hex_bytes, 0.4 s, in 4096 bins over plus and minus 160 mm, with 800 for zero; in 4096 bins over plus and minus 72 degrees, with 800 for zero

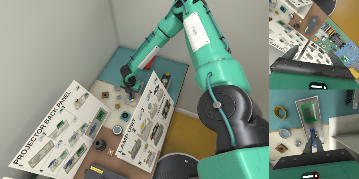R -64 794 435, 1 100 -1, 93 -1 -37, 15. L -259 380 -82, 0 100 0, 8 0 -100, 110. Base. Camera 853, -5 86 50, 100 6 0

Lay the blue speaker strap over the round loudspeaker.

7BE80B83F80980A7E4FF98068007FD800800800000800800800
